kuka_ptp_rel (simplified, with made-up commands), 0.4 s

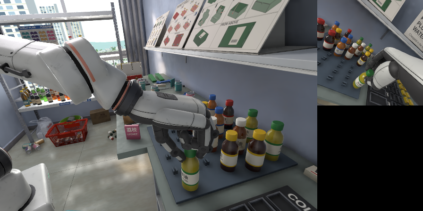R joints 55 6 96 26 41 -59, 520 -471 969, 21 -11 -97, 85 -47 24, 19, tips 22 44 176, 33 84 178, 9 85 178, -14 58 85, -30 58 76. Torso joints 305. Base. Camera 291 -667 1219, 55 74 -39, 78 -63 -8

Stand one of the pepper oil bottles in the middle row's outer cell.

PTP_REL {A1 -2.40, A2 -2.25, A3 -1.05, A4 -5.21, A5 1.65, A6 5.98}
GRIP(3.9)
SET_thumb({thumb_x 0.0, thumb_y 5.0, thumb_z -1.7})
SET_index({index_x 0.1, index_y -2.8, index_z -1.3})
SET_middle({middle_x 0.5, middle_y -3.4, middle_z -1.8})
SET_ring({ring_x -0.8, ring_y 2.2, ring_z -3.0})
SET_little({little_x -0.7, little_y 1.2, little_z -3.0})
